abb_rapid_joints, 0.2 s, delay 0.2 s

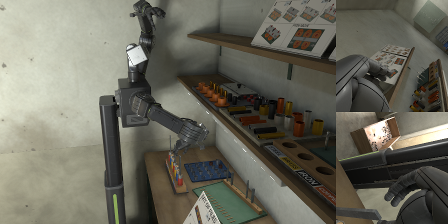R joints 70 56 -102 117 115 -72 -142, 284 -138 1061, -3 49 -87, -100 -5 1, 27, tips 12 19 104, 20 59 105, 6 59 105, -8 35 52, -19 34 48. L joints 157 21 -63 81 124 -65 25, 181 -84 1789, 30 -53 -80, -18 79 -59, 81, tips 13 10 103, 18 -89 104, 3 -90 105, -11 -90 102, -24 -88 86. Torso joints 938. Base. Camera -72 -1580 1816, 19 93 -32, 98 -20 -2
T_ROB_R: MoveAbsJ [70.3,55.7,-101.6,117.4,115.2,-72.2,-142.0], vmax, fine, tool0;
T_ROB_R: g_MoveTo 27.5;
T_ROB_R: Set_thumb [12.0,19.0,104.3];
T_ROB_R: Set_index [20.0,59.0,104.8];
T_ROB_R: Set_middle [6.1,59.1,104.7];
T_ROB_R: Set_ring [-8.1,35.0,52.2];
T_ROB_R: Set_little [-18.5,33.6,47.6];
T_ROB_L: MoveAbsJ [156.6,21.1,-62.7,80.6,124.4,-64.7,24.5], vmax, fine, tool0;
T_ROB_L: g_MoveTo 80.6;
T_ROB_L: Set_thumb [12.6,10.3,103.3];
T_ROB_L: Set_index [17.7,-89.0,104.3];
T_ROB_L: Set_middle [3.3,-89.5,105.3];
T_ROB_L: Set_ring [-10.5,-90.1,102.1];
T_ROB_L: Set_little [-23.7,-87.9,85.7];
Set_torso [937.9];
Set_base [0.0,0.0,0.0];

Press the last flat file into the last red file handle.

T_ROB_R: MoveAbsJ [70.6,55.7,-101.3,117.2,115.0,-73.5,-144.0], vmax, fine, tool0;
T_ROB_R: g_MoveTo 28.1;
T_ROB_R: Set_thumb [12.0,18.0,104.6];
T_ROB_R: Set_index [20.0,58.9,105.1];
T_ROB_R: Set_middle [6.1,59.3,104.6];
T_ROB_R: Set_ring [-8.1,34.4,54.8];
T_ROB_R: Set_little [-18.0,33.0,49.0];
Set_base [-0.1,0.0,0.0];
